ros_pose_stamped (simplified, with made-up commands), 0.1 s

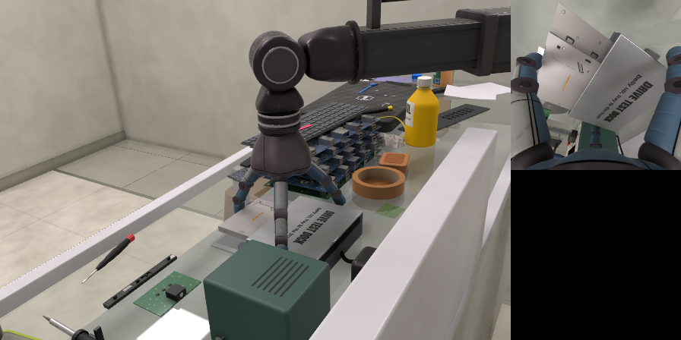R 518 -553 38, 0 -1 -100, 1 100 -1, 142, tips 0 -84 144, 89 51 135, -89 51 135. Camera 1038 -217 400, -74 -54 -40, -57 82 -7
pose: {position: {x: 0.5177, y: -0.5532, z: 0.0380}, orientation: {x: 0.003, y: 1.000, z: -0.004, w: 0.001}}
gripper: {position: 0.1421}
thumb: {thumb_x: 0.0000, thumb_y: -0.0845, thumb_z: 0.1441}
index: {index_x: 0.0886, index_y: 0.0507, index_z: 0.1354}
middle: {middle_x: -0.0887, middle_y: 0.0512, middle_z: 0.1351}

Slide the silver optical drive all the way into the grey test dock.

pose: {position: {x: 0.5176, y: -0.5440, z: 0.0388}, orientation: {x: 0.003, y: 1.000, z: -0.004, w: 0.000}}
thumb: {thumb_x: 0.0000, thumb_y: -0.0773, thumb_z: 0.1464}
index: {index_x: 0.0890, index_y: 0.0508, index_z: 0.1351}
middle: {middle_x: -0.0889, middle_y: 0.0514, middle_z: 0.1349}
